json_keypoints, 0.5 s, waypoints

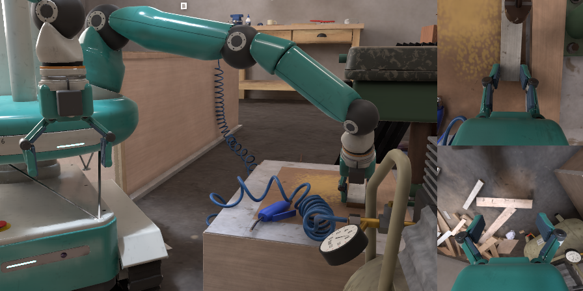R 437 36 171, 0 0 -100, 0 100 0, 96. L 437 658 24, -32 38 -87, 74 67 2, 39. Camera 1085 -52 346, -86 46 -22, 47 88 0
{"right": {"points": [437.3, 35.6, 291.1, 437.1, -22.3, 171.1, 437.1, 93.7, 171.2]}, "left": {"points": [475.7, 612.4, 128.2, 458.7, 678.1, 24.9, 414.9, 638.7, 23.8]}}

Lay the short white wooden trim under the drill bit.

{"right": {"points": [437.1, 35.6, 291.2, 437.0, -22.3, 171.2, 436.9, 93.7, 171.2]}, "left": {"points": [475.0, 612.1, 127.4, 463.5, 683.0, 24.4, 408.6, 633.4, 23.0]}}
